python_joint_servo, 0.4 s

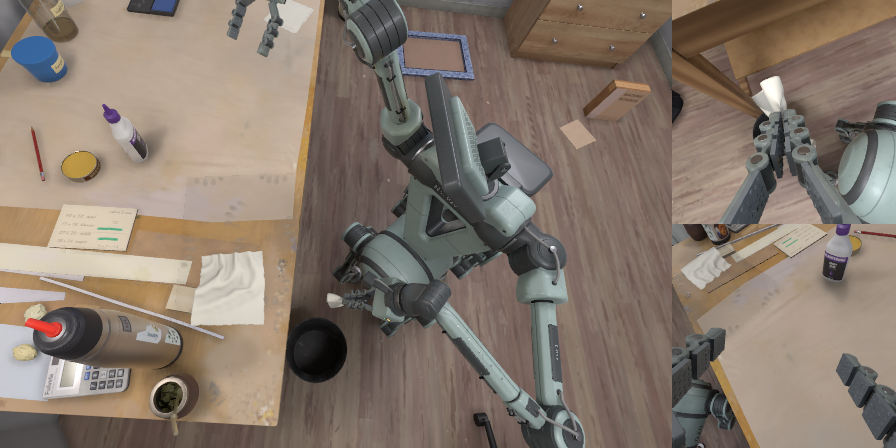R joints 158 8 79 91 65 109 -92, 300 -565 1112, 71 21 -67, 1 -96 -29, 116. L joints 89 43 -71 131 -97 76 34, 448 -2 847, 31 -46 -83, -82 -57 1, 2. Torso joints 205. Camera 631 47 1682, -32 -24 -92, -75 66 8
right.servo_j([2.766, 0.141, 1.375, 1.592, 1.138, 1.896, -1.604])
right.gripper.move(0.116)
left.servo_j([1.551, 0.746, -1.245, 2.279, -1.689, 1.321, 0.591])
left.gripper.move(0.002)
torso.move(0.205)

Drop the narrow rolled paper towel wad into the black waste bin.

right.servo_j([2.766, 0.141, 1.375, 1.593, 1.139, 1.895, -1.604])
left.servo_j([1.356, 0.825, -1.368, 2.291, -1.966, 1.194, 0.596])
left.gripper.move(0.000)
